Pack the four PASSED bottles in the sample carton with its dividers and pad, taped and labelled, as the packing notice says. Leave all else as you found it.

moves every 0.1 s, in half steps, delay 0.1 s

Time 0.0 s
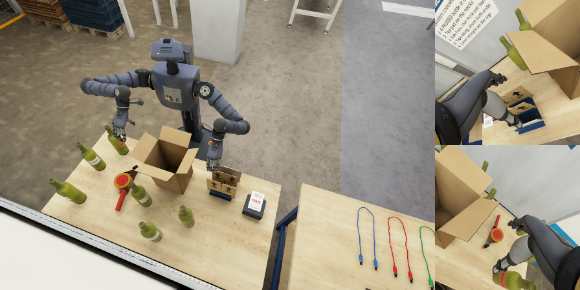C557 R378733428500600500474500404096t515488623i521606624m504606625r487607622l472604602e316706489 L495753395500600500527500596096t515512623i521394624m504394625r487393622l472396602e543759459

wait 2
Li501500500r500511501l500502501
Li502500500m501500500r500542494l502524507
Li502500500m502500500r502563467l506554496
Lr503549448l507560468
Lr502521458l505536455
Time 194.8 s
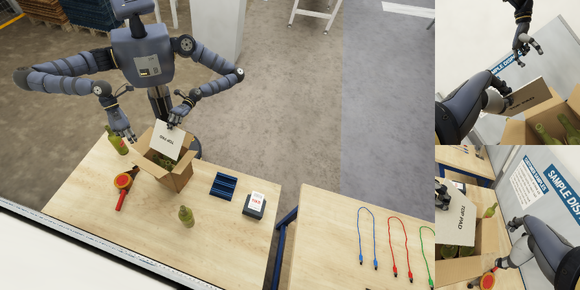C557 R401693396502600501550499413076t515501624i524592625m507592625r490540566l479540559e307642426 L441706415462565434532576557000t515461624i523449626m506448624r490458556l478458551e529703511

L487550500492500503500
L498532501
L501514502
L500502500
hold
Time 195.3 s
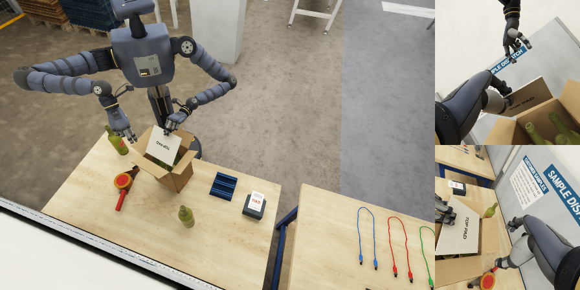C557 R402693396502600501550499413076t515501624i524592625m507592625r490540566l479540559e307642426 L437717414461561431530580553000t515461624i523449626m506448624r490458556l478458551e521716515

hold
L500502500498500504500
L503510500495500509500
L504524502491502512500
L504532502491502512500
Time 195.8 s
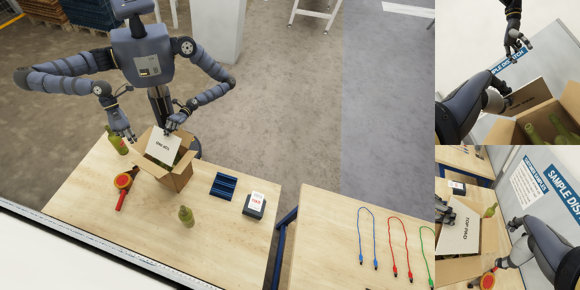C557 R401693396502600501550499413076t515501624i524592625m507592625r490540566l479540559e307642426 L437718414458558430527581551000t515461624i523449626m506448624r490458556l478458551e519719517

L504538502493500508500
L501540502495500504500
L500540503497500500500
L502538503502500496500
L504534505507498492500
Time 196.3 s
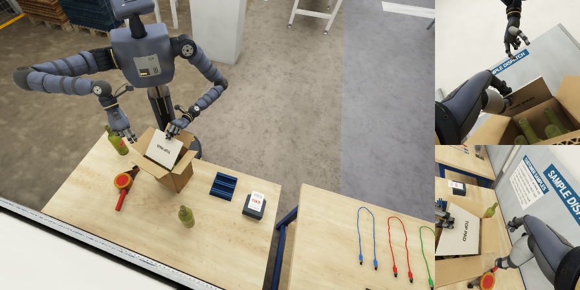C557 R401693396502600501550499413076t515501624i524592625m507592625r490540566l479540559e307642426 L437728414455552427523585546000t515461624i523449626m506448624r490458556l478458551e508730527

L502530506507500489500
L501526504507500489500
L501522502508500491500
L500516503509500493500
L501512502511500491500
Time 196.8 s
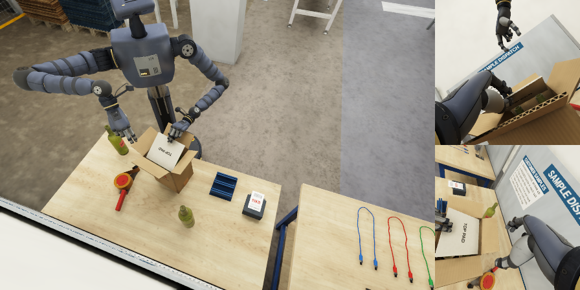C557 R401693396502600501550499413076t515501624i524592625m507592625r490540566l479540559e307642426 L438736415459559431530580552000t515461624i523449626m506448624r490458556l478458551e511728526

L501508502511500491500
L501508502511500494500
L501508502511500494500
L501506502511500494500
L500506500511500494500
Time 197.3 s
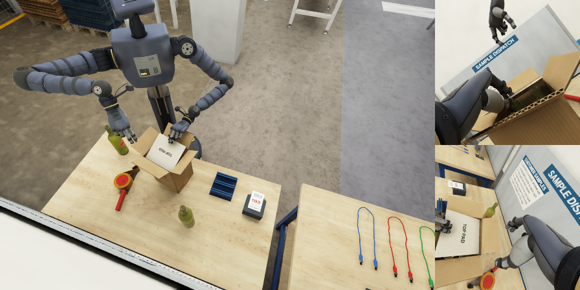C557 R401693396502600501550499413076t515501624i524592625m507592625r490540566l479540559e307642426 L438739416463568437534573559000t515463624i523449626m506449624r490458556l478458551e518721520

L500508500512500493500
L500508500512500493500
L501510502511500494500
L501510502508500494500
Li498511496r499499499
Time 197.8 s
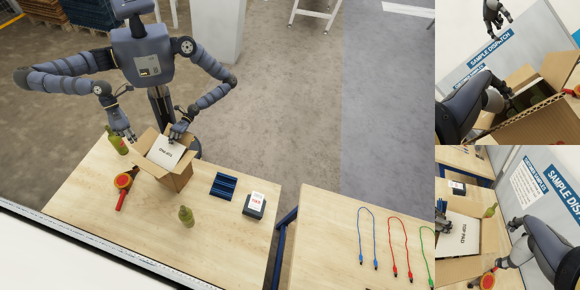C557 R401693396502600501550499413076t515501624i524592625m507592625r490540566l479540559e307642426 L439740416467575443538566565001t515465625i523449626m506448624r490458556l478458551e522715515

hold
hold
L500500500500500500500
hold
hold
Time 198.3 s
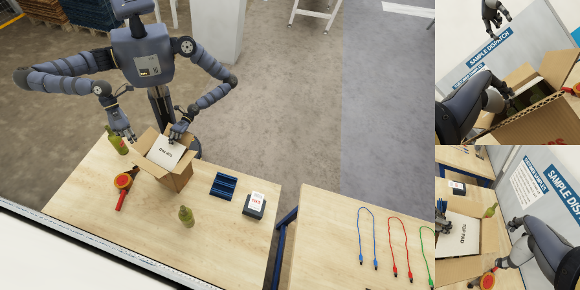C557 R401693396502600501550499413076t515501624i524592625m507592625r490540566l479540559e307642426 L439740417467575443538566565002t516465625i524449626m506448624r490457556l478458551e522715515

L500504500503500498500
Lt500481494i497508497m500505498
L500506500t500494498i499503499m500502499
L501506502506500498500t500501500i500499500m500499500
L500506503t500502500i500498500m500498500
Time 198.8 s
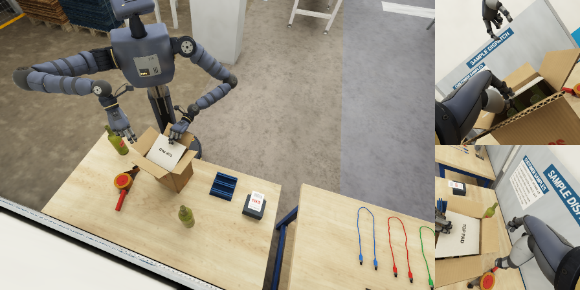C557 R401693396502600501550499413076t515501624i524592625m507592625r490540566l479540559e307642426 L439740417467575443538566565003t516466625i524449626m506448624r490457556l478458551e522715515

Lt500502499i500496500m500496500
Lt500502499i500496500m500495500
Lt500507499i501484500m500490501r500502504l500501504
Lt499506500i500488499r500501504l500501503
Lt499503500i499493499m500494501r500502507l501502505
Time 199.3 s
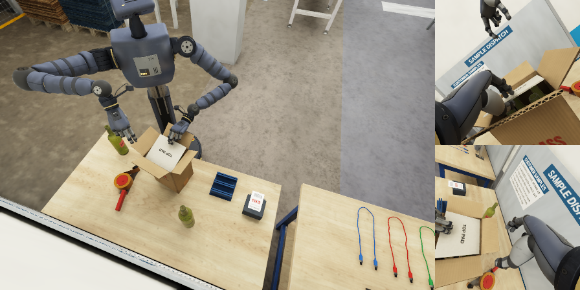C557 R401693396502600501550499413076t515501624i524592625m507592625r490540566l479540559e307642426 L439741417468577444538564566015t516471624i524441626m506441624r490458557l478459551e523714514

Li499500500l500500503
Lt500498500r500500504l500500503
Lt500497500i500501500r500500502
L500498500t500498500m500499500r500500502l501500502
L501498502
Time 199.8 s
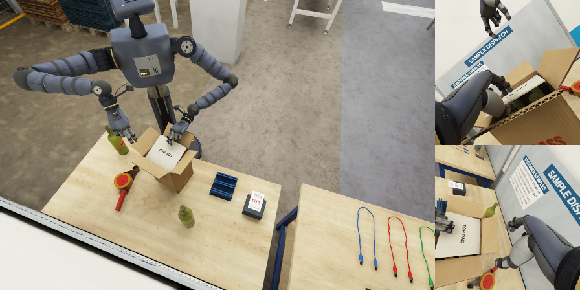C557 R401693396502600501550499413076t515501624i524592625m507592625r490540566l479540559e307642426 L439741417468577444539564566023t515473624i524434626m506435625r490459564l478460557e523714514

Lr500500501
L502498503503500498500l500501501
L502496506506500495500
L503494508508500497500
L505494509509500495500l501500501
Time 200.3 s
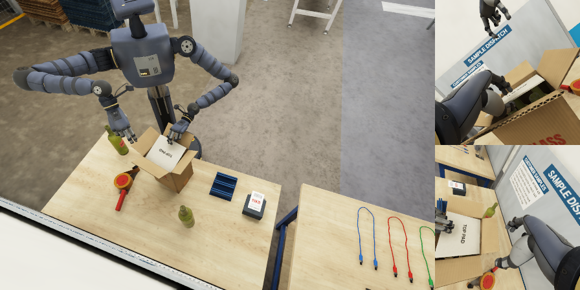C557 R401693396502600501550499413076t515501624i524592625m507592625r490540566l479540559e307642426 L439740418469578446540562568023t515472624i524435625m506434625r490460566l478461559e524712513

L505492509509500495500
L505486506511500494500
L504472505514500492500
L504456505517500489500
L501440504520502490500
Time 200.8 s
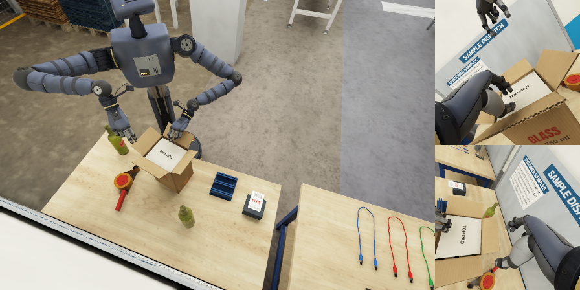C557 R401693396502600501550499413076t515501624i524592625m507592625r490540566l479540559e307642426 L441737420474585454542553573023t515472624i524435625m506434625r490460566l479461560e528703508

L501428504518502491500
L501416504511500494500e514432466
L500408503e513434474
L500402503e511440481
L500402500
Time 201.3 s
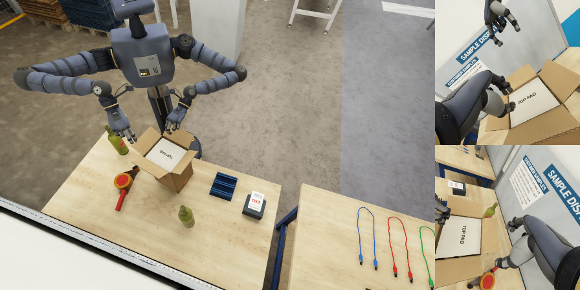C557 R401693396502600501550499413076t515501624i524592625m507592625r490540566l479540559e307642426 L441717421480591464546541579023t515472624i524435625m506434625r490460566l479461560e533686498

L500408500
L497418500
L497436500
L500454500
L502476499
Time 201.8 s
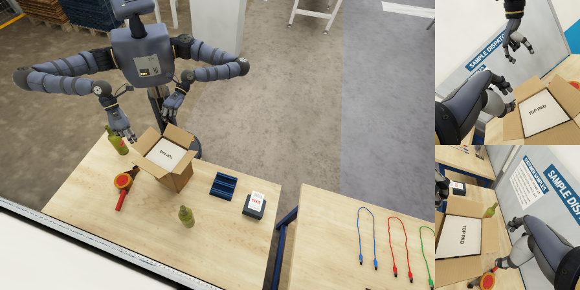C557 R401693396502600501550499413076t515501624i524592625m507592625r490540566l479540559e307642426 L441694421479591464546541579023t515472624i524435625m506434625r490460566l479461560e534673494

hold
hold
L500500500
hold
R498504501 L500502500
R500512500e500512500 L500512500e500508500
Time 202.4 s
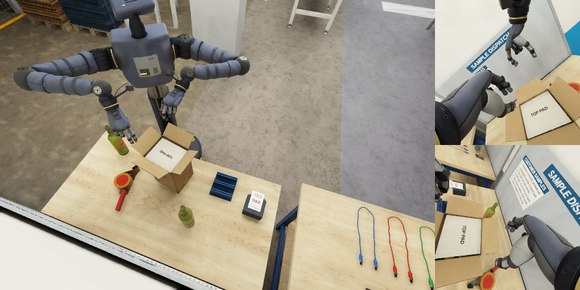C557 R401693396502600501550499413076t515501624i524592625m507592625r490540566l479540559e307642426 L441691421479591464546541579023t515472624i524435625m506434625r490460566l479461560e534672494

R500526500e502526499 L500526500e500522500
R500538500e502536499 L500538500e500536500
R500548500e502542499 L500548500e501544502
R500548500e502544499 L500550500e500544500
R500542500e500542500 L500542500e500542500
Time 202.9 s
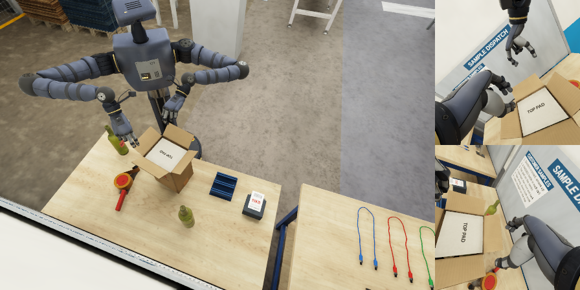C557 R401703396502600501550500413076t515501624i524592625m507592625r490540566l479540559e307649426 L441701421479591465546541579023t515472624i524435625m506434625r490460566l479461560e534679494

R500538500e500540500 L501538502e500540500
R500538500e500540500 L501538502e500540500
R500538500e500540500 L500540500e499540498
R500540500e500540500 L500540500e499540498
R500542500e500540500 L500542500e499542498
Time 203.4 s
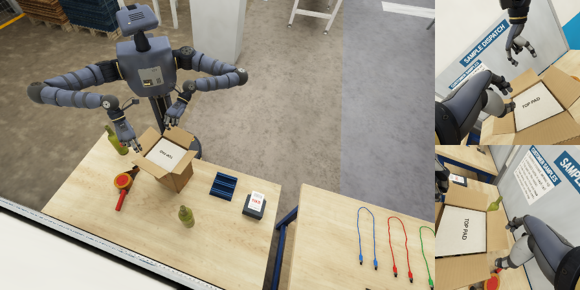C557 R401714396502600501550499413076t515501624i524592625m507592625r490540566l479540559e307660426 L441712421479591464546541579023t515472624i524435625m506434625r490460566l479461560e534690494

R498542501e500542500 L498542501e499542498
R498540501e500540500 L498540501e499540498
R500536500e502538499 L500536500e499536498
R500534500e502536499 L500536500e500536500
R500532500e500534500 L500532500e500532500
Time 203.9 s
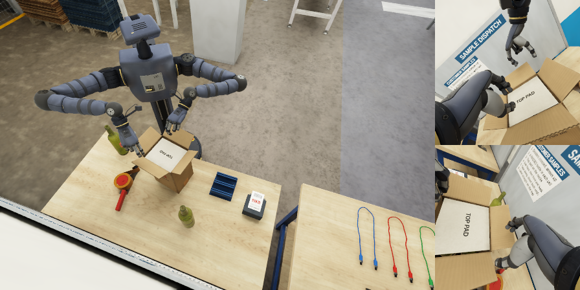C557 R401725396502600501550499413076t515501624i524592625m507592625r490540566l479540559e307671426 L441723421479591464546541579023t515472624i524435625m506434625r490460566l479461560e534701494

R500524500e501528502 L500522500e500526497
Re501516502 L500510500e500516497
hold
hold
hold
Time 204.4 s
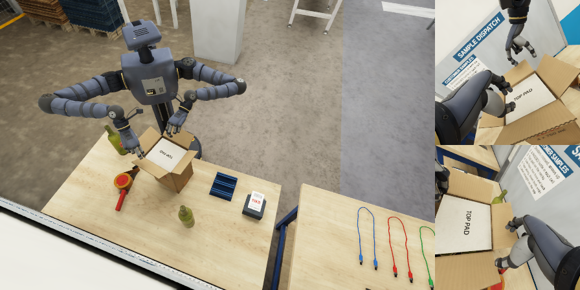C557 R401729396502600501550499413076t515501624i524592625m507592625r490540566l479540559e307677426 L441726421479591464546541579023t515472624i524435625m506434625r490460566l479461560e534707494

hold
L514500489507504499500t500496500i500504500m500504500
L529500475514508502500t500495500i500505500
L545500460519512505500t500495500i500505500m500504500
L554500449523514507500t500495500i500505500m500504500
L562498443526514507500t500496500i500505500m500504500
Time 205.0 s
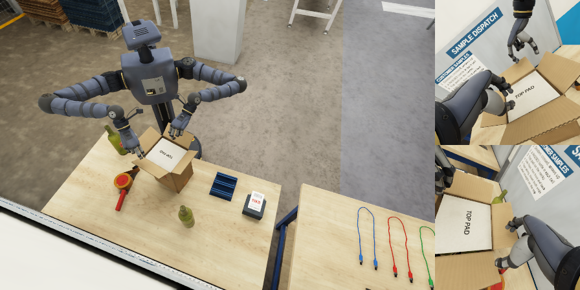C557 R401729396502600501550499413076t515501624i524592625m507592625r490540566l479540559e307677426 L447727417476594474550534580014t515468624i524439626m506438625r490460566l479461560e534704495

L564498439528516506500t500496500i500506500m500505500
L564500439528516506500t500495500i500506500m500505500
L564502439529516508500t500495500i500506500m500505500
L564504439529518508500t500495500m500505500
L563506441528518506500t500498499i499503499m500501500
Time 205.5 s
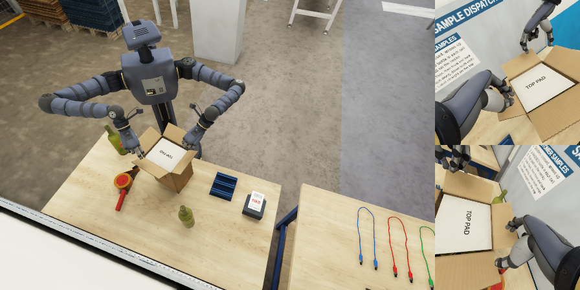C557 R401729396502600501550499413076t515501624i524592625m507592625r490540566l479540559e307677426 L464727401468595503559517579000t515461625i524448626m506446625r490460566l479461560e530704486

L558514444527514505500t500490497i498505498m500504498r500500499l500500499
L554520449525512506500t502482493i498508496m499508496r500500497l500500497
L543534461522512505500t502484494l501500497
L529552472518510504500t501494498i499504499m500502499r500500497l501499497
L513558484511506501500t500498500i499502500m501500500r500500497l501499498
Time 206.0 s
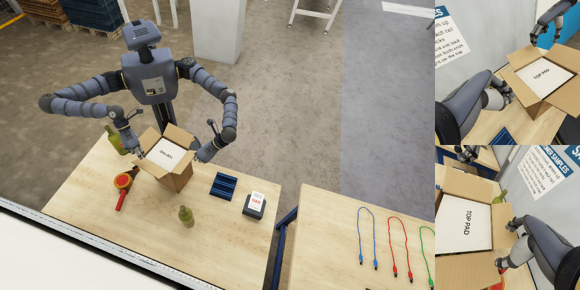C557 R401729396502600501550499413076t515501624i524592625m507592625r490540566l479540559e307677426 L478731389465588530570503572000t515456623i524450625m506450624r490460563l479461557e515704467

L500548497l500500498
L495530504m500501500r500499498l500500498
Lt501497499i499502499r500499499l500500499
Lr500499501l500500501
Lr500500502
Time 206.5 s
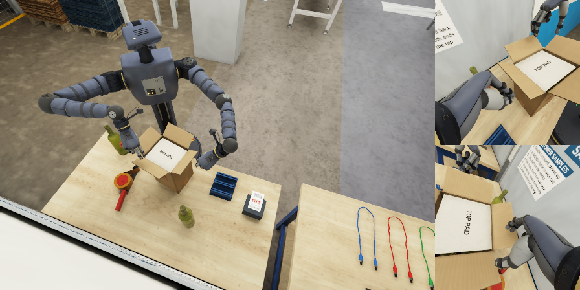C557 R401729396502600501550499413076t515501624i524592625m507592625r490540566l479540559e307677426 L479741387465586536572500570000t515458625i524450626m506448625r490459560l479460554e511708463

Lt500497499l501500502
Li500499500
hold
Lt501496498i501499500
hold
Lm500501499
Li500499500
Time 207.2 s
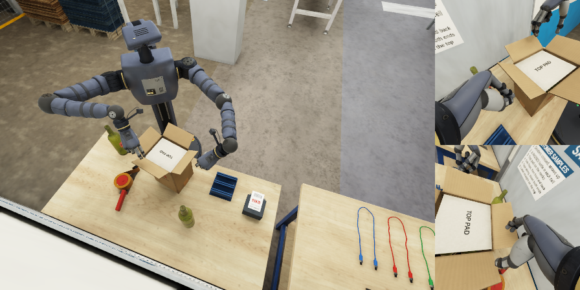C557 R401729396502600501550499413076t515501624i524592625m507592625r490540566l479540559e307677426 L479741387465587536572500570000t514459624i524452625m506449625r490459562l479460556e511708463

Lm500501500r500500499l500500499
hold
hold
Lm500501499r500500499
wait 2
R500500503
R503502510500494497500e493514501
R503502520498486491500e480534503 Lt500496499e506492501
R502500529496482485500e466552509
R496496534494480482500e457560516
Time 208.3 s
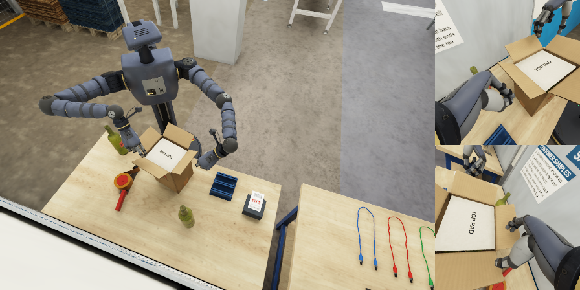C557 R402729399506600500555496417076t515501624i524592625m507592625r490540566l479540559e305681426 L479741387465587536572500570000t514459624i523452625m506449624r490459561l479460555e511707463

R490494533492480483500e453564522 Li501498500
R487492528490484485500e457554526
R488494520491488489500e470536524
R493496511495492494500e480518516
R498498504e492510506
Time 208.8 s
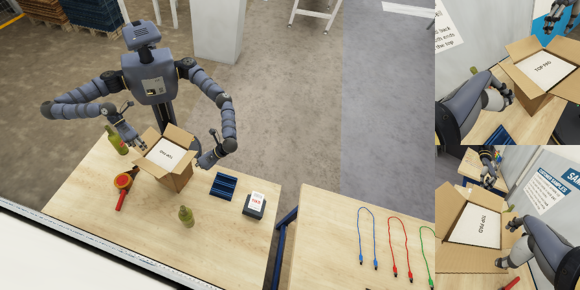C557 R400727406520598494566482427076t515501624i524592625m507592625r490540566l479540559e294695432 L479741387465587536572500570000t514459624i524452625m506449625r490459561l479460555e511707463

R501500502500500500500e500500500
Re503502498
hold
hold
R497494502499498498500
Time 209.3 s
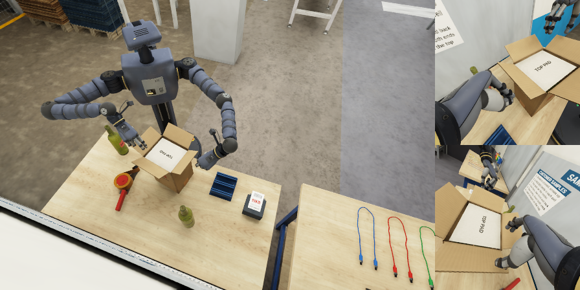C557 R400727406520598494566482427076t515501624i524592625m507592625r490540566l479540559e294696432 L479741387465587536572500570000t514459624i524452625m506449625r490459561l479460555e511707463

R496484508495496497500
R491470515492492493500e484514515
R486458521489490493500e479522519
R480454523485490494500e474520525 Le500500500
R476454524482490494500e472516529
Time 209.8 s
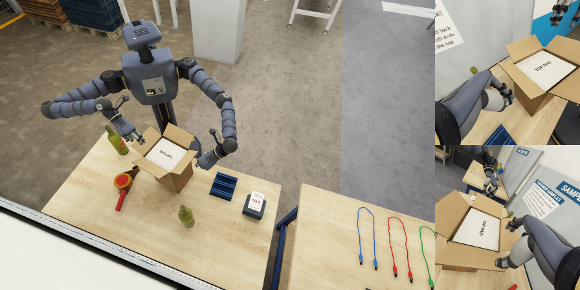C557 R398720409525596488569474433076t515501624i524592625m507592625r490540566l479540559e290698435 L479741387465587536572500570000t514459624i524452625m506449625r490459561l479460555e511707463

R477458523481490495500e474512528
R479466519485492497500e480510526 Le499502498
R484478512489496499500e486508518
R492490506494498499500
hold
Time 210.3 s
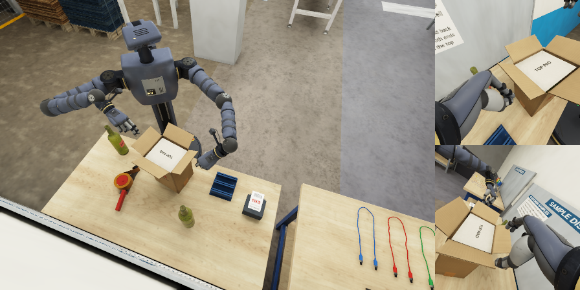C557 R393711414529593477572462442076t515501624i524592625m507592625r490540566l479540559e284701442 L479741387465587536572500570000t514459624i524452625m506449625r490459561l479460555e511707463

hold
hold
hold
R501500502 L502500503 B500500499
R504500502500498500500 L505500503500498500500 B500500497
R506500501 L508500504 B500500493
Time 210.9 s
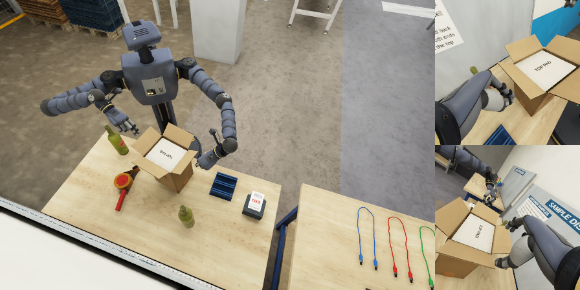C557 R393711414530593477573462442076t515501624i524592625m507592625r490540566l479540559e284702443 L479741387465587536572500570000t514459624i524452625m506449625r490459561l479460555e511707463

R507500499500498500500 L509500505500498500500 B500500488
R510500500500498500500 L512500509 B500500484
R514500499500496500500 L517500512500496500500 B500500482
R519500498500496500500 L524500514500494500500 B500500480
R524498499500494500500 L532500518500494500500 B500500479
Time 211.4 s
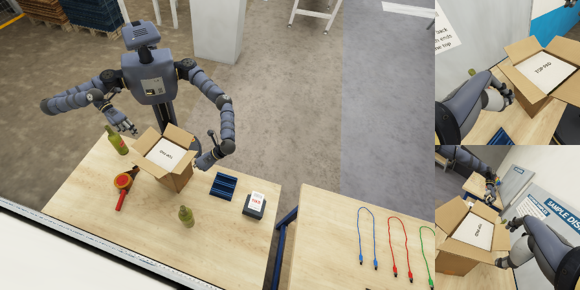C557 R390711414529593476571463441076t515501624i524592625m507592625r490540566l479540559e283702445 L476741386466587536573500568000t514459624i524452625m506449625r490459561l479460555e512708461

R527498499500492500500 L535498518500494500500 B500500479
R529500498500492500500 L536498520500492500500 B500500480
R529500498500494500500 L537500522500492500500 B500500481
R527500499500494500500 L537500522500492500500e532496531 B500500483
R527500499500492500500 L533500520500494500500 B500500486
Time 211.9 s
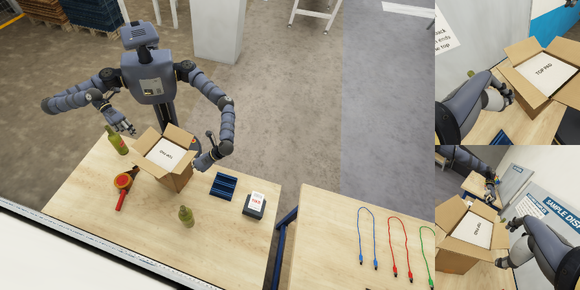C557 R389711414529593476571463440076t515501624i524592625m507592625r490540566l479540559e282703447 L474741385466587537574500568000t514459624i524452625m506449625r490459561l479460555e514709459

R524500499 L529500518500494500500 B500500490
R519500498500496500500 L524500514 B500500494
R516500498500496500500 L521500511500496500500
R514498499500496500500 L517500509500496500500
R510498500 L513500507
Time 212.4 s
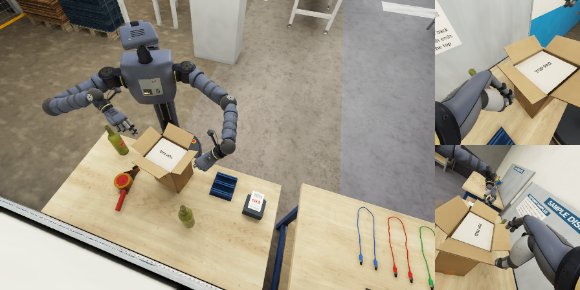C557 R391711414529593477572463441076t515501624i524592625m507592625r490540566l479540559e284704445 L477741386466587536573500569000t514459624i524452625m506449625r490459561l479460555e518709461

R506500501500498500500 L508498504
L502498503
hold
L500500500
hold
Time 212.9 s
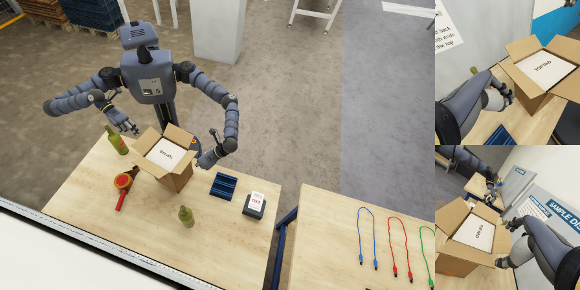C557 R393711414529593477573463442076t515501624i524592625m507592625r490540566l479540559e285704444 L479741387465587536572500570000t514459624i524452625m506449625r490459561l479460555e519709463

hold
R500502500
R500518500 L501498502500498500500
R500536500
R501556502 L501498502500498500500
R501570502
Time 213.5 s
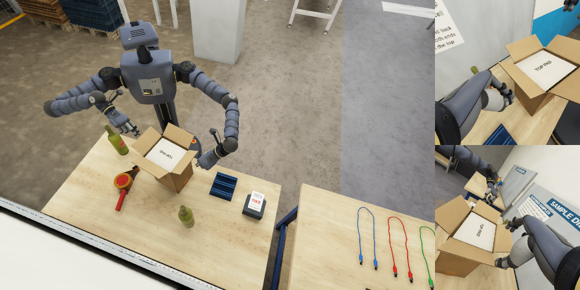C557 R393715414529593477573463442076t515501624i524592625m507592625r490540566l479540559e285706445 L480741387465587535571500570000t514459624i524452625m506449625r490459561l479460555e520709463

R500576500
R500570500
R501556502
R501538502
R500520500
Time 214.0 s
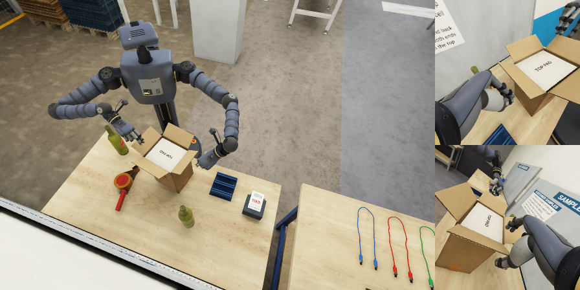C557 R393733414529593477573463442076t515501624i524592625m507592625r490540566l479540559e283715449 L480741387465587535571500571000t514459624i524452625m506449625r490459561l479460555e520709464

hold
hold
Li500499500
R502498499 L497500502
R515498490 L481496512
R530494484 L466490522
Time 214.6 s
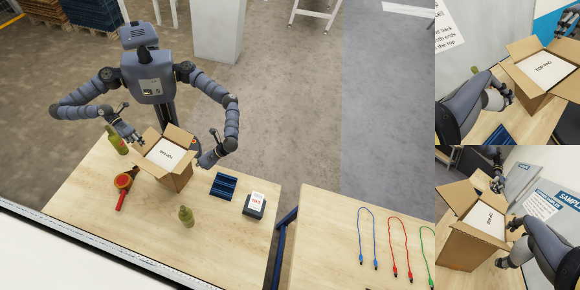C557 R393735414529593477573463442076t515501624i524592625m507592625r490540566l479540559e283716449 L479741388465587535571500571000t514459624i524452625m506449625r490459561l479460555e520709464

R541482478502498503500 L457478526
R547472473502498506500 L451468528
R553470471502500506500e561482442 L445468533i501498500
R556476468504500505500 L439474535
R558486467505500506500t500502500 L436480538
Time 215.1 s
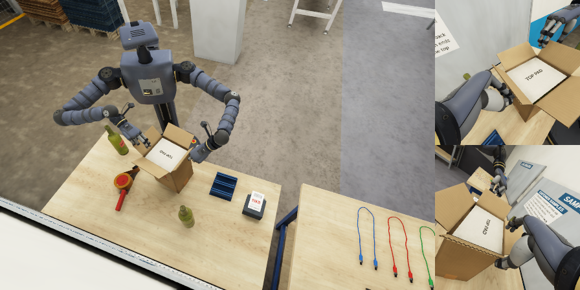C557 R404731407526594479574466442078t515500624i524592625m507592625r490540566l479540559e295715437 L467735395465587535571500571000t514459624i523453625m506449625r490459561l479460555e523708468

R560498466506500508500t500503500 L436488538e507492509
R557514465507500509500t501504501 L437504537e505496506
R554528468509502511500t501505501 L439520535e503508508
R545538473511502514500 L446538532t500497499i501497501e501516504
R535546480512500516500t501504501 L454548526e501518504
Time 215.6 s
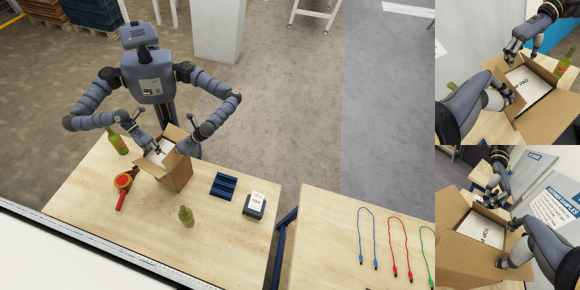C557 R419732399518597486577477440077t514500624i524592625m507592625r490540566l479540559e314712425 L450734404465587535571500571000t514459624i523453625m506449625r490459561l479460555e525708470

R524550486514500517500 L466550519e500518503
R517548489514500517500t502503500 L477540513t500497498i501498500
R509542493511500514500t502502500 L488526507
R505532496507500509500 L497508502
R502520499504500505500t502501500 L507482505i500498500
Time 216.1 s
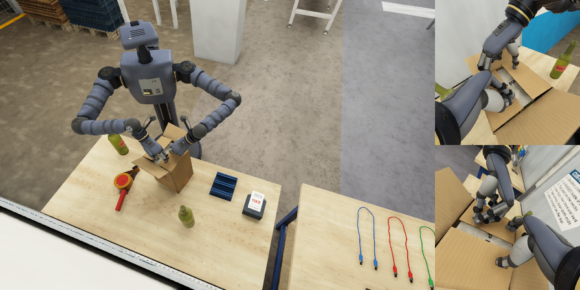C557 R425743395502600499579497439074t515503625i524592625m507592625r490540566l479540559e327712421 L442744409465587535571500571000t514460624i524452625m506451623r490459561l479460555e525711471

Rt502500500 L516462510
L525446521491502502500
L530442535485504504500
Rt502500500 L533456545477504506500
L533474548468506508500
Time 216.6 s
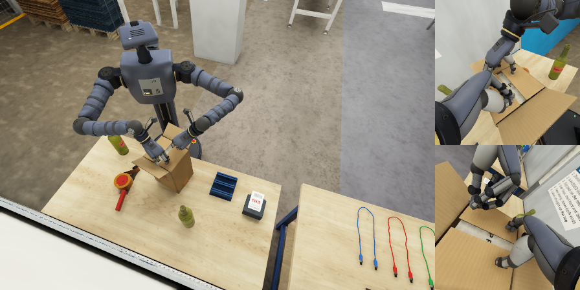C557 R426745395500600500579500439074t515503624i524592625m507592625r490540566l479540559e328713421 L447734414464588531572505570000t514460623i523453625m506450624r490459561l479460555e529708477

Rt502499500 L532484551466508509500
Rm499500500 L531484549466508509500
Rm499500501 L531486549468506508500
L532490551468506508500
Rt502499500m499501501 L536502558475506507500
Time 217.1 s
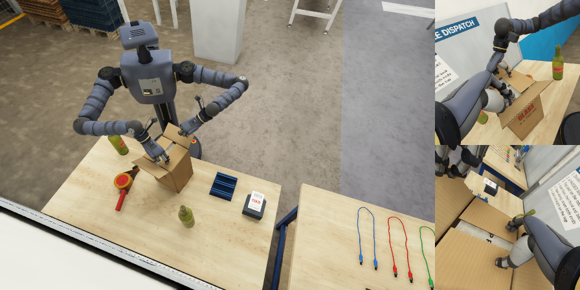C557 R426745395500600500579500439075t515502624i524592625m506592625r490540566l479540559e328713421 L455729426459591504574531560000t514460623i523453625m506450624r490459561l479460555e538707501

L537518563482506504500
L530538551491504502500
L520554532
Rm500501500 L508556514
L500544500500500500500
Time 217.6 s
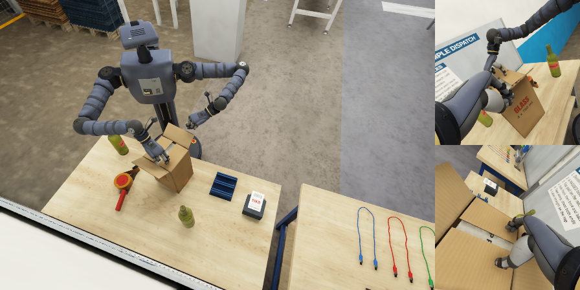C557 R426745395500600500579500439075t515502624i524592625m506592626r490540566l479540559e328713421 L464735440456589493575542552000t514460623i523453625m506450624r490459561l479460555e539700524

Rt501499501m500501500 L499526496
hold
Rm500501500 Lt501496499
Rt500499500
Rt500501500i500498500m500498500 L498498497
